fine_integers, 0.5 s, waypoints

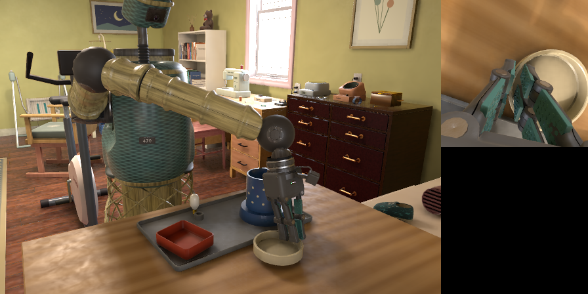R 823 335 39, 24 13 -96, 50 -87 0, 11. Camera 1493 42 443, -95 18 -27, 18 98 0
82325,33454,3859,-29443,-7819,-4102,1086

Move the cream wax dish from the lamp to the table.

82325,33454,3859,-29394,-7843,-4228,2802
